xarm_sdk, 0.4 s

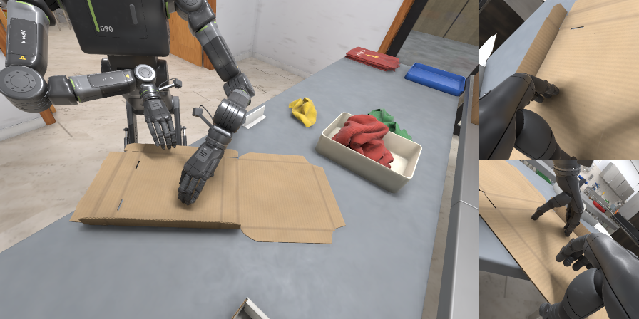R 332 129 31, 35 11 -93, 88 28 37, 65, tips 15 8 124, 21 87 125, 4 88 125, -12 88 121, -28 95 107. L 518 211 15, 3 -1 -100, -65 76 -3, 96, tips 15 12 122, 21 -104 125, 4 -107 126, -13 -107 122, -28 -103 103. Base. Camera 933 202 526, -69 21 -69, 19 98 11
right.set_servo_cartesian([332.0, 129.1, 30.8, 158.1, 0.0, 107.8])
right.set_gripper_position(572)
right.move_thumb(15.0, 7.8, 124.4)
right.move_index(20.8, 86.8, 125.5)
right.move_middle(4.4, 88.1, 125.3)
right.move_ring(-12.4, 88.1, 121.5)
right.move_little(-28.0, 94.9, 107.0)
left.set_servo_cartesian([517.6, 211.4, 15.0, -178.2, 1.0, -139.5])
left.set_gripper_position(850)
left.move_thumb(15.4, 12.0, 122.0)
left.move_index(20.9, -104.1, 124.8)
left.move_middle(3.9, -107.2, 125.5)
left.move_ring(-12.8, -106.6, 121.7)
left.move_little(-28.2, -103.5, 102.7)
base.move(0.0, 0.0, 0.0)

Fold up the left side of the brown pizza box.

right.set_servo_cartesian([347.6, 124.7, 6.8, 154.1, 0.0, 107.7])
right.set_gripper_position(491)
right.move_thumb(15.0, 10.4, 124.4)
right.move_index(20.8, 82.8, 125.5)
right.move_middle(4.4, 83.6, 125.3)
right.move_ring(-12.4, 83.1, 121.5)
right.move_little(-27.2, 86.1, 109.4)
left.set_servo_cartesian([513.1, 211.5, -4.0, -179.8, 0.2, -139.5])
left.set_gripper_position(776)
left.move_thumb(15.5, 8.0, 123.0)
left.move_index(20.9, -105.9, 124.5)
left.move_middle(3.9, -105.2, 126.5)
left.move_ring(-12.8, -106.4, 121.7)
left.move_little(-28.6, -105.0, 102.3)
base.move(0.1, 0.0, 0.0)
